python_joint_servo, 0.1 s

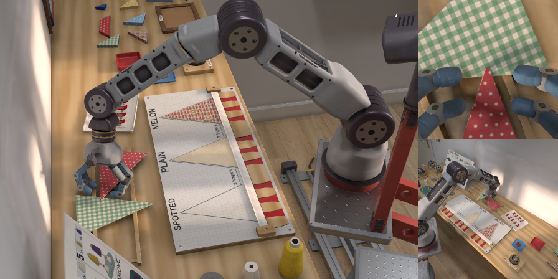R joints -16 46 80 27 52 -3, 933 275 19, -1 37 -93, 100 4 0, 48, tips 18 -32 131, 18 32 131, -18 32 130, -18 -32 130. Torso joints 345. Base. Camera 451 1183 1074, 16 -73 -66, -97 -22 1
arm.servo_j([-0.281, 0.799, 1.403, 0.474, 0.901, -0.052])
arm.gripper.move(0.048)
arm.move_thumb(0.018, -0.032, 0.131)
arm.move_index(0.018, 0.032, 0.131)
arm.move_middle(-0.018, 0.032, 0.130)
arm.move_ring(-0.018, -0.032, 0.130)
torso.move(0.345)
base.move(0.000, 0.000, 0.000)

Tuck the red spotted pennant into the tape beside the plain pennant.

arm.servo_j([-0.281, 0.795, 1.410, 0.475, 0.901, -0.062])
